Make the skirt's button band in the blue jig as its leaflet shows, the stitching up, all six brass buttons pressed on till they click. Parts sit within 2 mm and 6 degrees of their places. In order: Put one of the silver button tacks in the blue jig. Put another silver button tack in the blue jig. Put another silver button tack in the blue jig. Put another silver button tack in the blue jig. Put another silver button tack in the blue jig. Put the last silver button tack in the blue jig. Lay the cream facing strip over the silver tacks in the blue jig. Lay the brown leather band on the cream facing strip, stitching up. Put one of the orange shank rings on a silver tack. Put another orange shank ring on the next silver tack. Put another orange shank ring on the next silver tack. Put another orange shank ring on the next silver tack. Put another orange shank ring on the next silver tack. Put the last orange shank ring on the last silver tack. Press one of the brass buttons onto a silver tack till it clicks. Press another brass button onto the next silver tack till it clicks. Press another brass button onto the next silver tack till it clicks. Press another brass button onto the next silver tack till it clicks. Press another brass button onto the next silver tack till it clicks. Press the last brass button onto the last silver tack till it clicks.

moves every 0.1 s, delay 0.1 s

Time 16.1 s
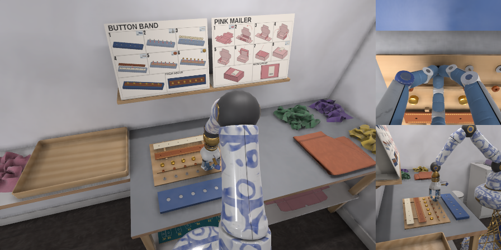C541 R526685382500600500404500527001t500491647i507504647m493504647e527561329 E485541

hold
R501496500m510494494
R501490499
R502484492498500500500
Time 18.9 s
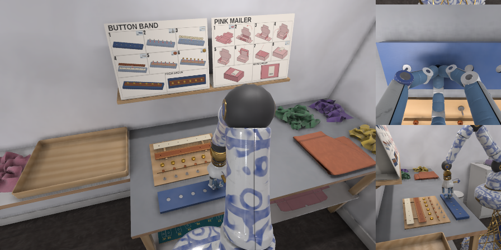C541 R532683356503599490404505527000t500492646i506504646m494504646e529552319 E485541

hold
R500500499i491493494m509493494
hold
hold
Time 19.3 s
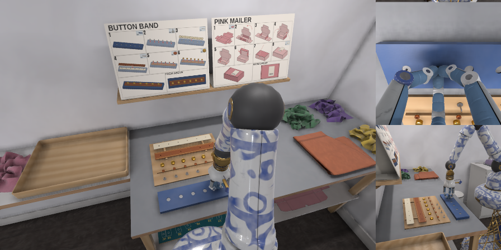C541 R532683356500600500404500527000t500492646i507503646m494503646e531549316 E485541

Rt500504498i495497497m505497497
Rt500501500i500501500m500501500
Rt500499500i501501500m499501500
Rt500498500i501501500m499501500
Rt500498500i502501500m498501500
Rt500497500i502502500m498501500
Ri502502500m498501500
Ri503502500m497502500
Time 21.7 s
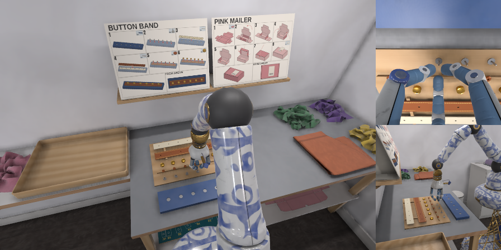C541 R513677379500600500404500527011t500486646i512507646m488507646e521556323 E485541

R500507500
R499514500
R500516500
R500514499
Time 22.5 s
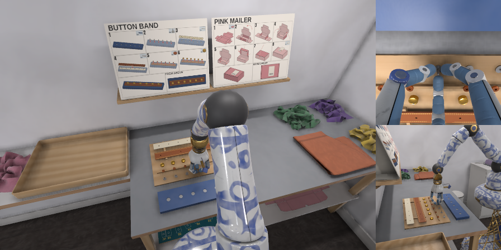C541 R512685379500600500404500527011t500486646i512507646m488507646e520559327 E485541

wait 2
Rt500502500i498499500m502499500
Rt500504500i496498500m504498500
Rt500504500
Rt500504500i496498500m504498500
Rt500504500i496498500m504498500
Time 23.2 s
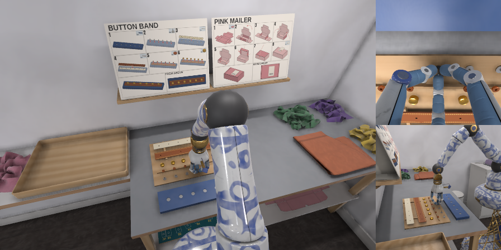C541 R512685379500600500404500527005t500490646i509505647m491505646e520559327 E485541

Rt500504500i496498500m504498500
Rt500501499i498499498m502499498
Rt500504497i494496495m506496495
Rt500507495i490494493m510494493
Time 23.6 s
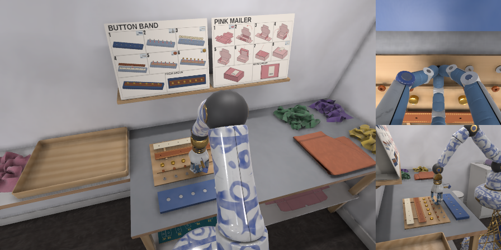C541 R512684379500600500404500527001t500492647i507504647m493505647e520559327 E485541

Rt500508496i489494494
hold
R500496500i490495494
R500491499
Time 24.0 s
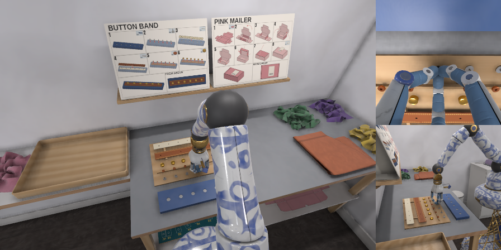C541 R512685379500600500404500527000t500492646i506504646m493504646e520559327 E485541

R502484492498500500500m510494494
R505480483495500499500
R508484471494500498500
R510492462493500498500e499487484
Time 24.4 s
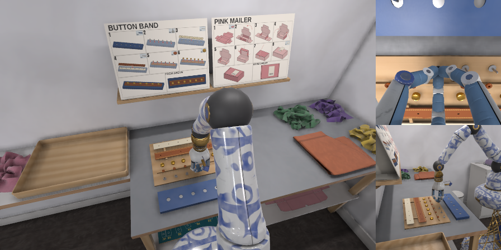C541 R513680376500600498404501527000t500492646i506504646m493504646e521556323 E485541

R510498460492500498500
R510499463492500498500
R507500471492500498500
R505500480494500499500
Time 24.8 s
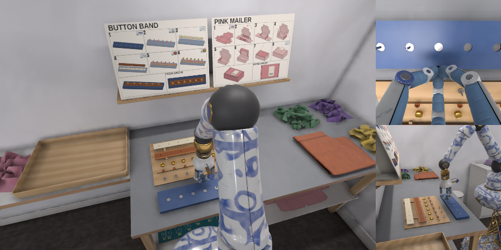C541 R517677361503599489404506527000t500492646i506504646m493504646e521551317 E485541

R502500490496500499500
hold
hold
hold
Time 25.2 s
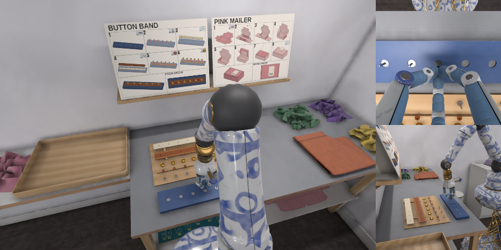C541 R519677354505598482404510526000t500492646i506504646m493504646e522550316 E485541

R500505498
R500510497
R500511497t500508496i491494495
R501508498
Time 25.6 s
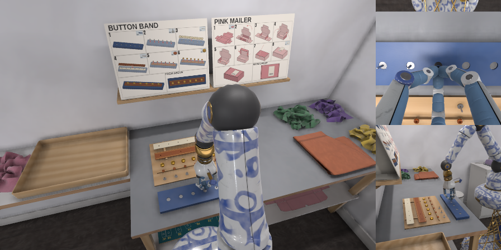C541 R519679353505598482404510526000t500492646i506504646m493504646e521551318 E485541

R501506499
R500505501
R499503501501500501500
R500502501503500501500
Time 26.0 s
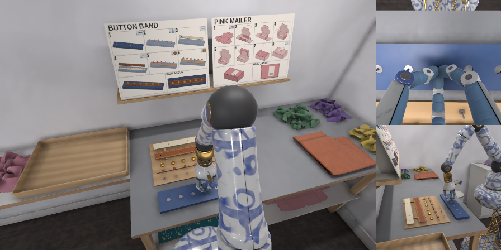C541 R519682353505598482404510526000t500492646i507503646m493504646e521553320 E485541

R501501499506500501500
R500500498510500502500
R501501497511500503500
R501501497511500503500
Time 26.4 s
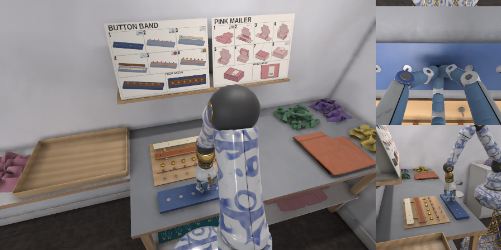C541 R519683353503599490404506527000t500492646i507503646m493504646e522551317 E485541

R501501498507500502500
hold
hold
Rt500506497i492496495m507496496
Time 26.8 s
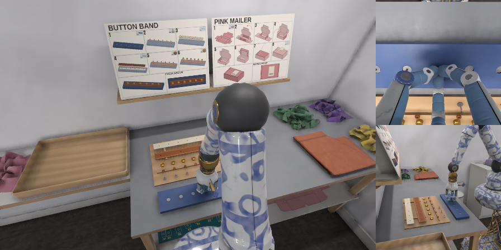C541 R519683352500600500404500527000t500492646i507503646m493504646e523548314 E485541

Rt500502499i497499499m502499499
Rt500499500i501500500m499500500
Ri501500500m499501500
Rt500498500i502501500m499501500
Rt500497500i502501500m498501500
Rt500496500i503502500m497502500
Ri503502500
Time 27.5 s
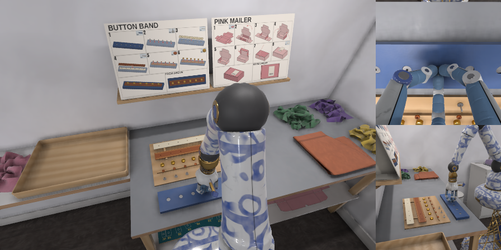C541 R519683352500600500404500527005t500489646i509505647m491505646e523549314 E485541

hold
hold
R500498500t500499500i501501500m499500500
R500493500
R498488502
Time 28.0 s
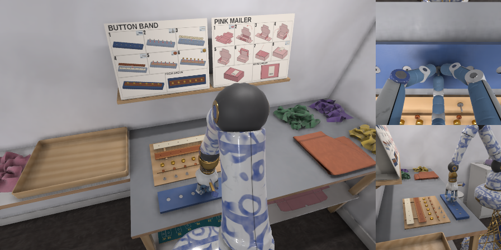C541 R519683352500600500404500527011t500487646i512506647m489507646e524548314 E485541

R491487510
R483488521
R475493531
R471498535
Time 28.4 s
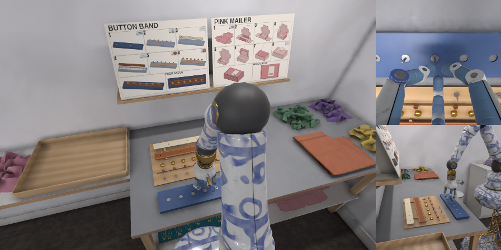C541 R515678357500600500404500527012t500486646i512507647m488506646e522547312 E485541

R470500536
R472500534
R479500526
R486500517
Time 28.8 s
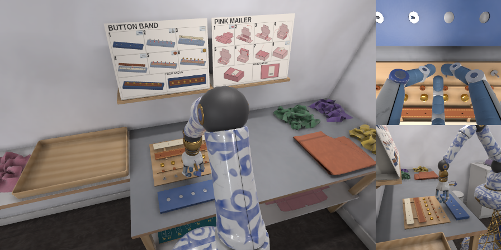C541 R503677371500600499404500527012t500486646i512507647m488506646e516553319 E485541

R493500509
R497500503
hold
hold
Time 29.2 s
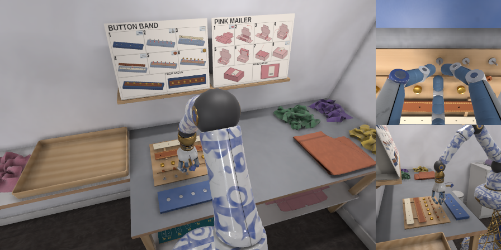C541 R500677376500600500404500527012t500486646i512507647m488506646e514556322 E485541

R499507499
R499513499
R499515499
R500514499
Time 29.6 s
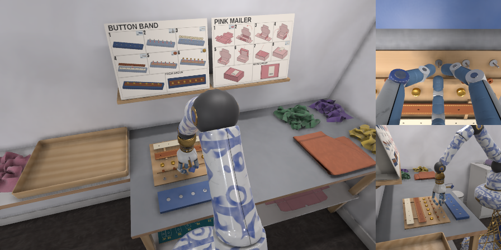C541 R499680375500600500404500527012t500486646i512507647m488506646e514557323 E485541

R500510500
R500506500
R500503500
hold
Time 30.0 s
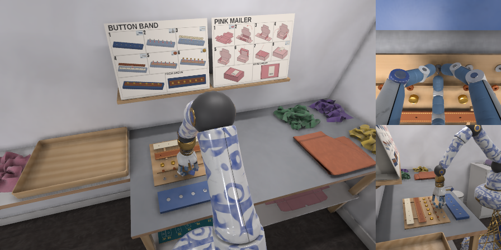C541 R499684375500600500404500527012t500486646i512507647m488506646e513559325 E485541

hold
hold
Rt500504500i496498500m504498500
hold
Rt500504500i496498500
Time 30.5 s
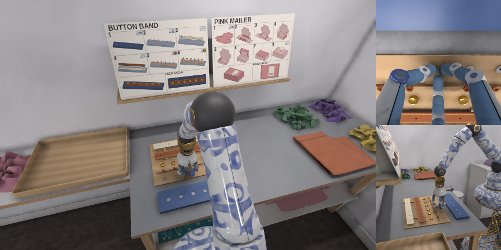C541 R499685375500600500404500527009t500488646i511506647m489506646e513559326 E485541

Rt500504500i495497500m504498500
Rt500504500i495497500m504498500
Rt500504500i497498500
Rt500502499i496498497m503499498
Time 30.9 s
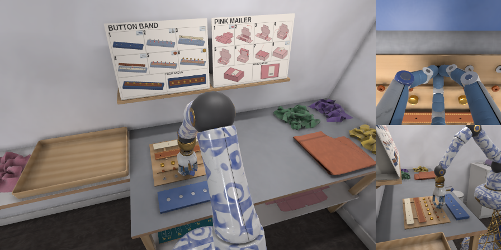C541 R499685375500600500404500527001t500491647i507504648m493504647e513559326 E485541

Rt500505496i492496494m507496495
Rt500508495i488493492m511494493
hold
R500497500m510494494
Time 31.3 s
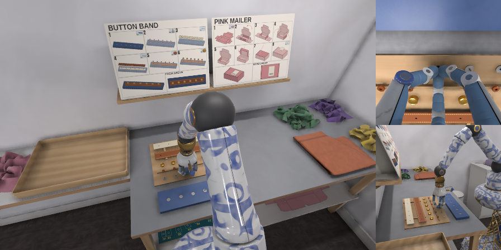C541 R499685375500600500404500527000t500492646i506504646m494504646e513559326 E485541

R500493500i490494494
R501487495499500500500
R504482487497500499500
R506482477495500498500t500505497i493496496m506496496
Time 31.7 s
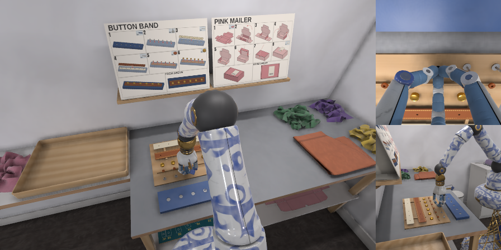C541 R499681374500600499404500527000t500492646i506504646m494503646e514558324 E485541

R509489466493500498500t500506497i493495496m507496496
R510495460492500498500i492494495m508495495
R511498460492500498500t500508496i491494494m509495494
R509499467492500498500i490494494m510495494
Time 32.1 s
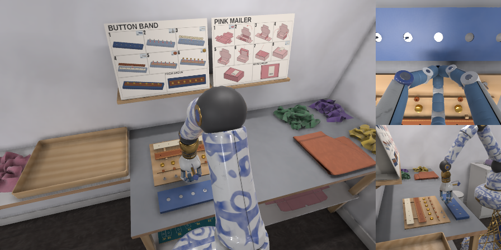C541 R503677359503599490404505527000t500492646i507503647m493503646e515552317 E485541

R506500477493500499500
R503501486495500499500t500507497i491495495m507496496
R502500494t500505498i493496496m506496497
R501500498
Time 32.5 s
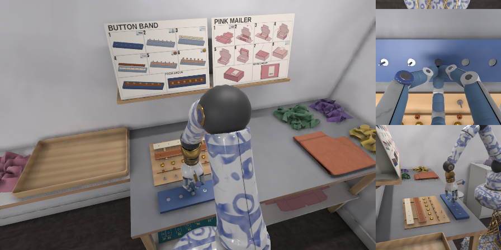C541 R505677350504598482404509526000t500492646i507504647m494504646e517550315 E485541

Rt500505497m506496496
Rt500506497
R499503500e495501501
R499508498
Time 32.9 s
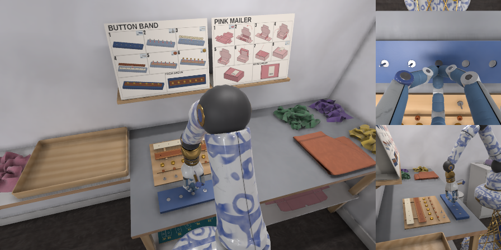C541 R506677350505598482404509526000t500492646i507504647m493503646e516550315 E485541

R500511497
R501510498
R500507499
R500505500
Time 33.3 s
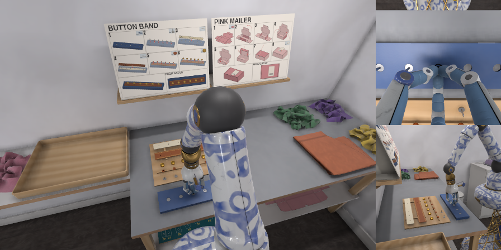C541 R505681349505598482404509526000t500492646i507504647m493503646e515552317 E485541

R500504501
R500502501502500500500
R500501500504500501500
R500501499508500502500
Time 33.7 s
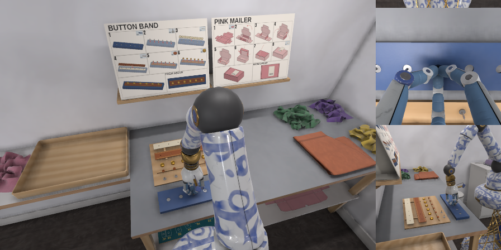C541 R505683350504599483404509526000t500492646i507504647m493503646e514553318 E485541

R501501498511500503500
R501501497512500503500
R501501497509500502500t500507496i492494495m507496496
hold
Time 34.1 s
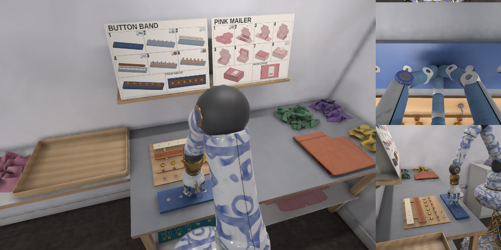C541 R506683349501600498404501527000t500492646i507504647m494503646e515549314 E485541

Rt500506497i493495496m506497497
hold
Ri492495495m507496496
Rt500503498i496497497m503498498
Rt500500499i500499500m500499500
Rt500499500i501501500m499500500
Rt500499500i502501500m499501500
Rt500498500i502501500m498501500
Rt500497500i503501500m497502500
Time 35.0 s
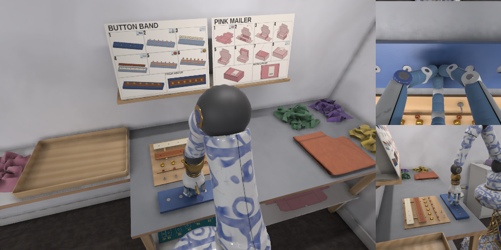C541 R506683349500600500404500527003t500490646i508504647m492504646e515548313 E485541

Rt500497500i502501500
Ri503502500
Rm498501500
Rm499501500
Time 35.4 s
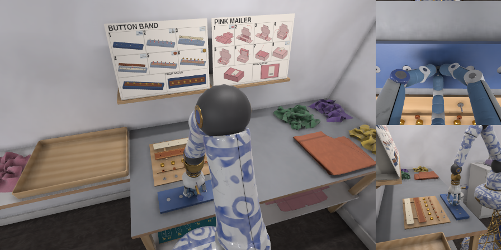C541 R506683349500600500404500527009t500487646i511506647m489506646e515549313 E485541

R500496500
R500491500m499501501
R495487505
R487486515t500499501
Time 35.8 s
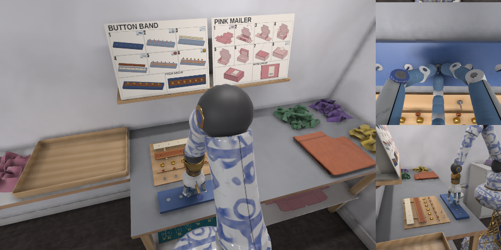C541 R505681349500600500404500527011t500487646i512507647m488507646e516548311 E485541

R478490526
R472495533
R470499536
R470500535
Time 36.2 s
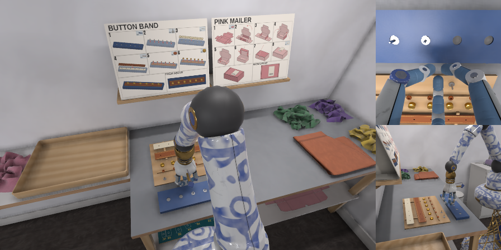C541 R497677358501600500404501527012t500486647i512507647m488507647e513549313 E485541

R475500529
R481500522501500501500
R489500513
R496500505
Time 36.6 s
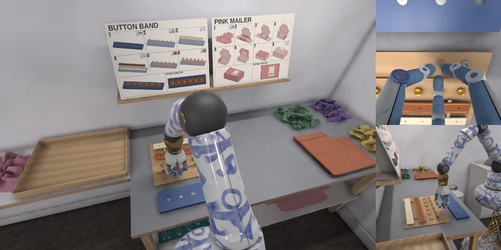C541 R486677371500600499404500527012t500486647i512507647m488507647e508555319 E485541

hold
hold
R500507500
R500514499
